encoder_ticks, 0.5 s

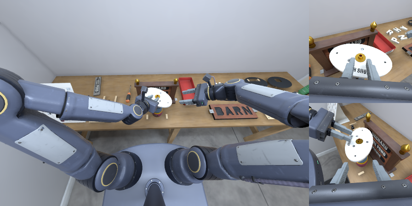R joints 4 -3 -15 124 41 55 69, 371 -181 277, 34 71 -61, 90 -43 0, 60. L joints -17 19 26 138 45 -34 127, 398 -23 245, 73 -44 -53, -52 -85 -1, 28. Torso joints 586. Base. Head -3 56. Camera 42 -5 728, 55 -3 -83, -6 -100 0
2094,2012,1879,3461,2510,2672,2837,60,1854,2267,2340,3623,2559,1660,3488,28,586,0,0,2048,2011,2689

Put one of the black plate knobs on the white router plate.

2094,2012,1879,3461,2510,2672,2837,60,1890,2150,2244,3575,2718,1843,3285,60,586,0,0,2048,2011,2688
